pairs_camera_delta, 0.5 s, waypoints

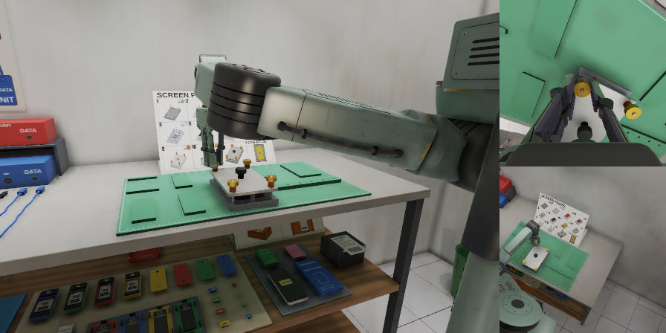R -98 -18 776, -1 96 28, 67 -20 72, 23. Base. Camera 284, 1 -96 -28

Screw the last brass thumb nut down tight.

position x=+0 y=+0 z=+0 rotation rx=-0.3 ry=+19.1 rz=+5.6 grip=+15 | base forward=+0 left=+0 turn_left=+0.0
